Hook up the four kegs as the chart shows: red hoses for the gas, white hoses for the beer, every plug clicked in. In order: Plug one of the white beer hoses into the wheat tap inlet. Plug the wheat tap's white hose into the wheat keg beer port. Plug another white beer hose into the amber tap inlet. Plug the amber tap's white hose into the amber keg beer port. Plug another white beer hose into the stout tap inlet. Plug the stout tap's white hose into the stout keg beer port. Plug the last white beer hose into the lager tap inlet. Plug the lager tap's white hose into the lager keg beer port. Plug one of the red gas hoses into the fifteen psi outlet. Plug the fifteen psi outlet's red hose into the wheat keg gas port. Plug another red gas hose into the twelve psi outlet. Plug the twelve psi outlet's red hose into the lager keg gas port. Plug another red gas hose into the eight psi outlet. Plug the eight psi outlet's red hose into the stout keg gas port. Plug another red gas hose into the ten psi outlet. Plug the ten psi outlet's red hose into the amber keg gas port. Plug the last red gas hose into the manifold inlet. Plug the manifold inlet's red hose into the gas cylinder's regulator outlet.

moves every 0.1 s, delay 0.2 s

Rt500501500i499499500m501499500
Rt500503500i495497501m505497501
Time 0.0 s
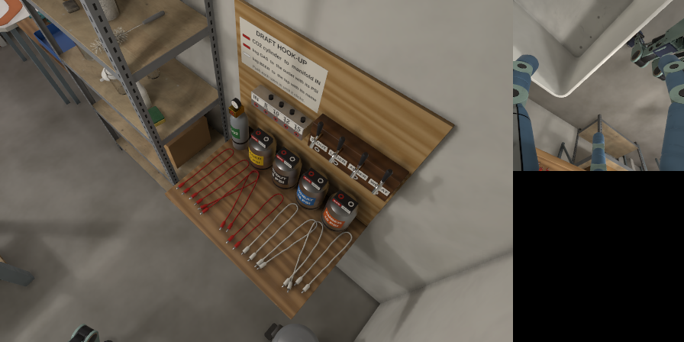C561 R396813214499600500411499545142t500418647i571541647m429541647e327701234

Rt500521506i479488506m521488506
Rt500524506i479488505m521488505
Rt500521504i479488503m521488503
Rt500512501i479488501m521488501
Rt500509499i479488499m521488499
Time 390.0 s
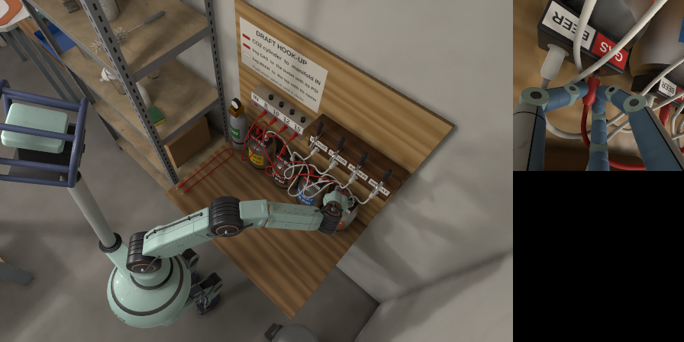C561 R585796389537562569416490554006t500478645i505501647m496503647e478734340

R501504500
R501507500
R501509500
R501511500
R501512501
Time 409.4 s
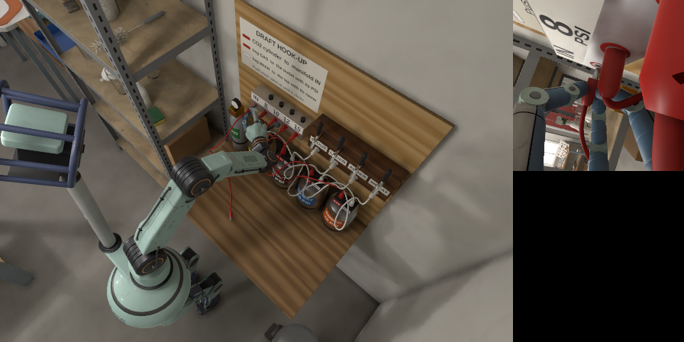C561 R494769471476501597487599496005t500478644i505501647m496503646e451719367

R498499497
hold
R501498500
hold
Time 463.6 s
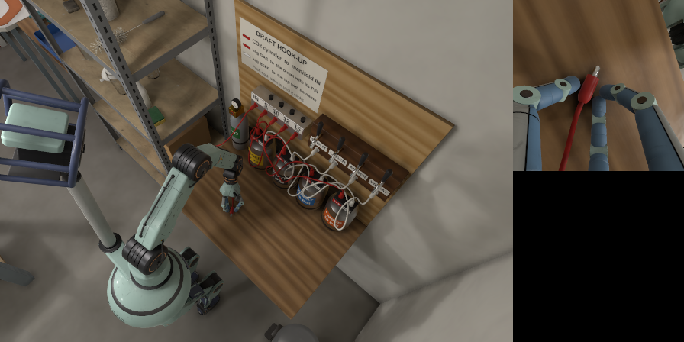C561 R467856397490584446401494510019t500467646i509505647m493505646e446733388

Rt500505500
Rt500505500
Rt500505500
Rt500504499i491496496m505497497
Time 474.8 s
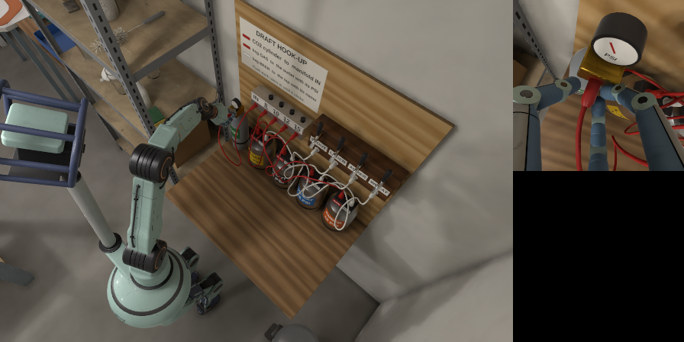C561 R471788480543577547570504428019t500468646i509506647m491505647e422708372

R487485487i501498500
R479485477i499500499
R474491471t500499501i499501499
R471493469i499502499
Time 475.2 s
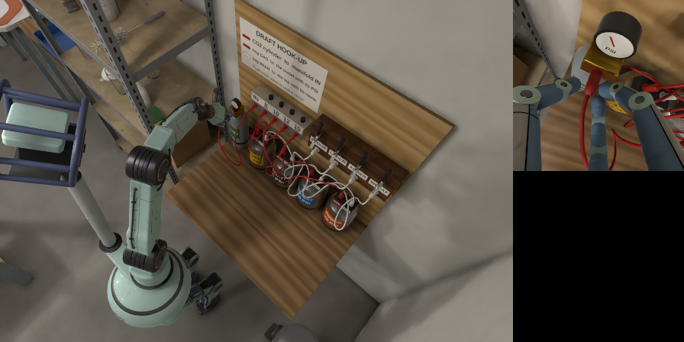C561 R467783476543577547570504428019t500468646i510503648m491505647e420706369

R470492469
R471487470t500499500
R472483470
R473480471
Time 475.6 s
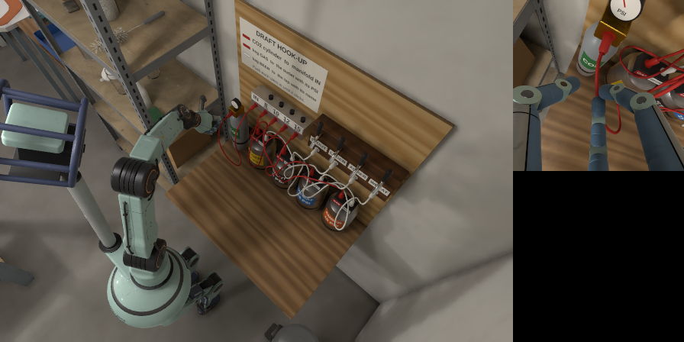C561 R453778461543577547570504429019t500467647i508505647m491505647e414698351

R475478473499502502500
R479471480499505504500
R484465488498508505500
R485464490494508508500
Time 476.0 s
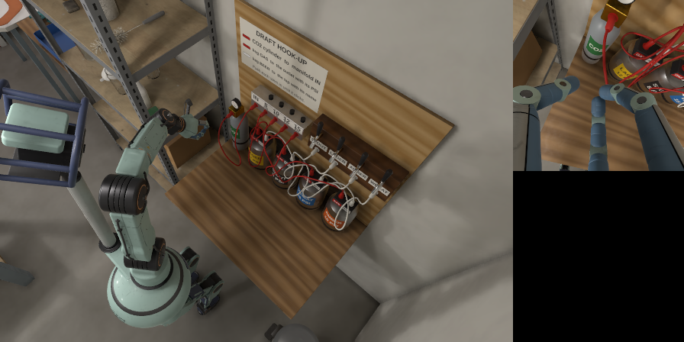C561 R444770451543577546568505427020t500466647i509505647m491505647e412695340

R484471487490505511500
R483491483486498513500
R483510481485492513500
R490521486489492510500
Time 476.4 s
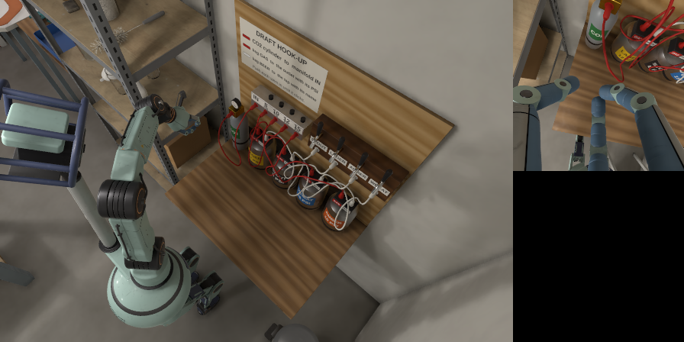C561 R437757445537586535561505421020t500466647i509505647m491505647e412695336

R498522494494494505500
R501515498497497502500
hold
hold
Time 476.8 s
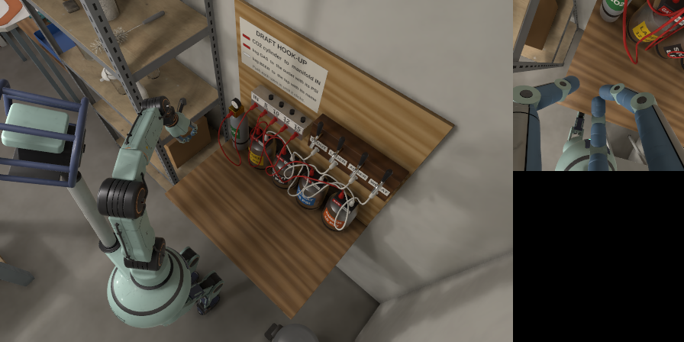C561 R433766439523594525569502427020t500466647i509505647m491505647e412695337

hold
hold
hold
hold
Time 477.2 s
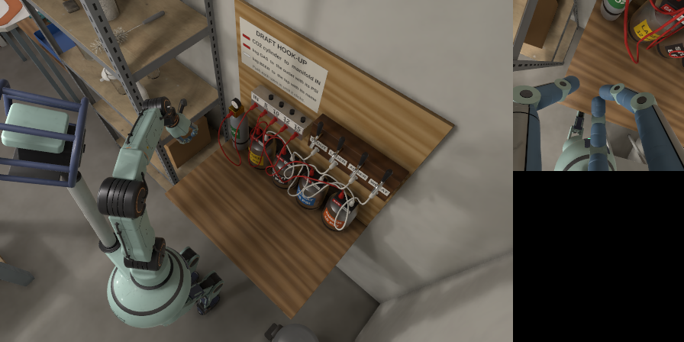C561 R433766439523594525569502427020t500466647i509505647m491505647e412695337

hold
hold
hold
hold
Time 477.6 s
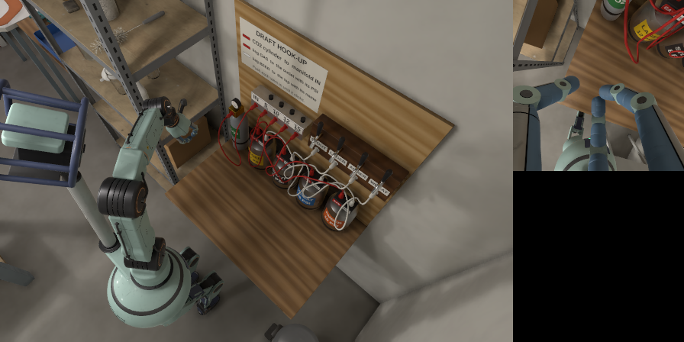C561 R433766439523594525569502427020t500466647i509505647m491505647e412695338

done
